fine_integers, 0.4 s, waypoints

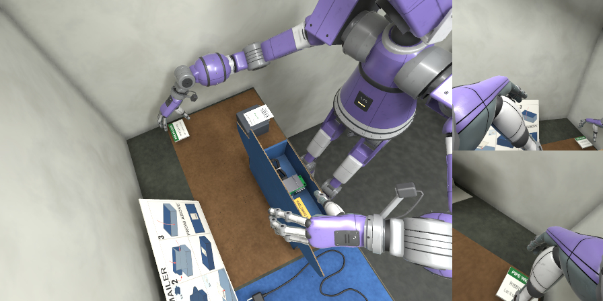R 543 -482 128, 1 7 -100, 98 -19 0, 94, tips 15 -8 124, 21 101 125, 4 101 125, -12 101 122. L 496 131 475, -2 -77 -64, -95 21 -22, 96, tips 15 12 123, 21 -106 124, 4 -106 125, -13 -107 122. Base. Camera 655 186 1020, -20 -42 -89, -80 60 -10
54343,-48229,12840,-23869,-19645,-847,9406,1518,-793,12426,2137,10086,12549,422,10140,12497,-1224,10144,12174,49569,13097,47535,14397,-19943,9115,9600,1502,1198,12309,2112,-10565,12424,396,-10618,12530,-1255,-10691,12154,0,0,0

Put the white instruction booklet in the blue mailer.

54514,-51339,8227,-24581,-19441,88,9424,1519,-820,12467,2136,10089,12548,417,10190,12509,-1223,10159,12171,49572,13116,47526,14389,-19941,9114,9600,1500,1195,12309,2112,-10563,12425,395,-10616,12531,-1257,-10692,12153,-13,29,0
